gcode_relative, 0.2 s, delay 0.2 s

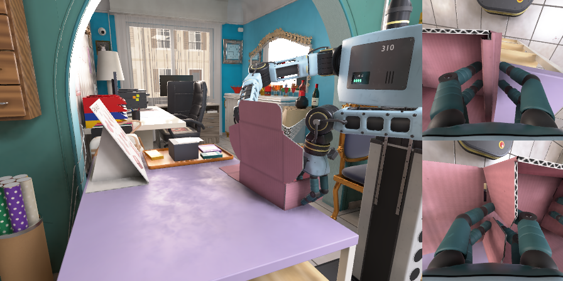R 450 -121 819, -7 35 -93, -19 91 36, 0, tips 18 -3 131, 19 12 132, -19 6 131, -19 -9 130. L 422 70 825, 2 -17 -99, -13 98 -17, 26, tips 19 18 132, 19 -24 132, -19 -25 132, -19 18 131. Base. Camera 880 559 1130, -34 -91 -23, -94 35 -1

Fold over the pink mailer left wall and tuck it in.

T2 G91 G1 X-0.1 Y1.7 Z1.0 A0.0 B0.0 C0.0 S0.0
T2 M100 (thumb) 0.0 -14.7 -5.3
T2 M100 (index) 0.0 18.9 -7.6
T2 M100 (middle) 0.0 19.2 -7.5
T2 M100 (ring) 0.0 -14.0 -7.0
